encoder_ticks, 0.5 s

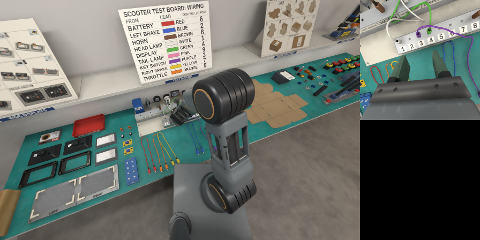R joints -29 24 129 -115 10 130, 459 190 934, 53 11 -84, 21 -98 1, 53. Torso joints 543. Base. Head 0 55. Camera 12 167 1559, 57 0 -82, 0 -100 0
1712,2323,3516,743,2167,3522,53,543,0,0,2048,2048,2674

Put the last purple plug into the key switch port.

1717,2311,3478,1537,2174,2732,60,543,0,0,2048,2047,2673
